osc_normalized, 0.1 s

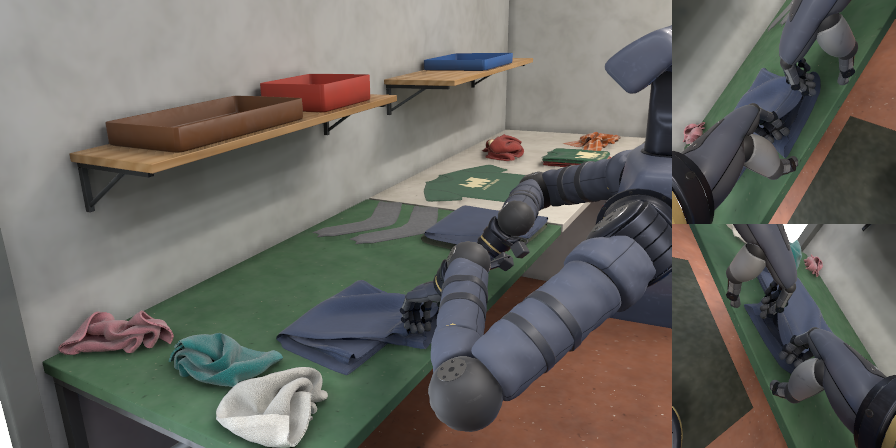R 410 -7 32, 7 -1 -100, 85 52 6, 37, tips 15 21 125, 21 73 125, 4 73 125, -13 73 122, -27 74 110. L 420 116 32, 7 0 -100, -84 54 -6, 37, tips 15 -21 124, 21 -73 126, 4 -73 125, -13 -73 122, -28 -75 109. Base. Camera 3 1172 647, 48 -82 -32, -87 -49 -5

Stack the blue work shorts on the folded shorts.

[-0.014, -0.012, 0.075, 0.000, 0.000, 0.000, 0.21, 0.001, -0.007, 0.000, -0.001, 0.010, 0.001, 0.000, 0.000, 0.000, 0.000, 0.011, -0.002, 0.000, 0.011, 0.000, -0.008, 0.010, 0.076, 0.000, 0.000, 0.000, 0.21, 0.000, 0.000, 0.000, 0.000, -0.007, 0.000, 0.000, -0.007, 0.000, 0.000, -0.013, -0.003, -0.001, -0.012, 0.000, 0.000, 0.000, 0.000]
